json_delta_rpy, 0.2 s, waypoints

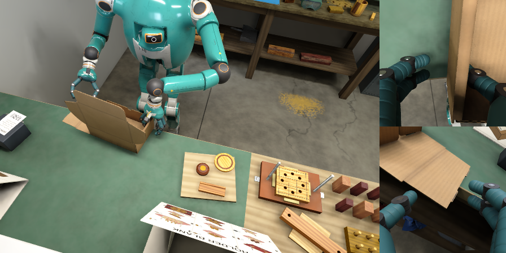R 437 -273 31, 88 9 -46, 30 -87 40, 70, tips 0 -44 145, 12 43 147, -12 43 147. L 549 114 32, 18 -5 -98, -21 -98 1, 41, tips 0 33 145, 12 -25 147, -12 -26 146. Base. Camera 1192 344 962, -60 -6 -80, -18 98 7

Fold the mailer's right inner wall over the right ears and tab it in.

{"right": {"position": {"x": -0.2, "y": 0.0, "z": -0.8}, "rotation": {"roll": 0.0, "pitch": 0.1, "yaw": 0.0}, "grip": 0.56, "thumb": {"thumb_x": 0.0, "thumb_y": 0.1, "thumb_z": 0.6}, "index": {"index_x": 0.0, "index_y": -0.4, "index_z": 0.0}, "middle": {"middle_x": 0.0, "middle_y": -0.3, "middle_z": -0.3}}, "left": {"position": {"x": -1.8, "y": -0.3, "z": 8.4}, "rotation": {"roll": 0.3, "pitch": 0.3, "yaw": 0.0}, "grip": 0.28, "thumb": {"thumb_x": 0.0, "thumb_y": -5.1, "thumb_z": 0.1}, "index": {"index_x": 0.0, "index_y": 0.1, "index_z": 0.0}, "middle": {"middle_x": 0.0, "middle_y": 0.2, "middle_z": 0.1}}, "base": {"forward": -0.1, "left": 0.0, "turn_left": 0.0}}
